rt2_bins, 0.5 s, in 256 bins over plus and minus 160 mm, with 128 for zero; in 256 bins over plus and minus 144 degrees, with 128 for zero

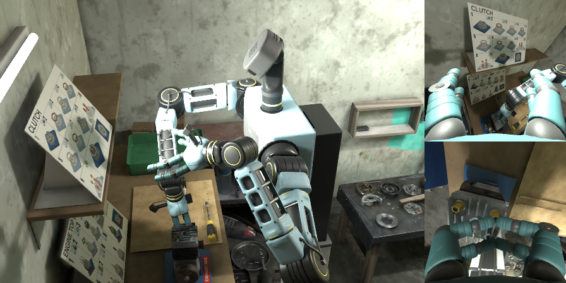R 360 19 208, -9 -2 -100, 16 -99 0, 0, tips 19 -8 108, 19 9 108, -19 5 107, -19 -5 107. L 384 204 640, 74 -59 -32, -54 -81 23, 112, tips 19 66 131, 19 -66 131, -19 -66 131, -19 66 131. Base. Camera 399 1167 1305, -11 -83 -55, -99 16 -3

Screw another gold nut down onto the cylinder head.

0 133 119 129 128 128 159 235 128 117 133 128 141 134 128 139 134 128 117 134 128 128 128 128 128 128 0 128 128 128 128 128 128 128 128 128 128 128 128 128 128 128
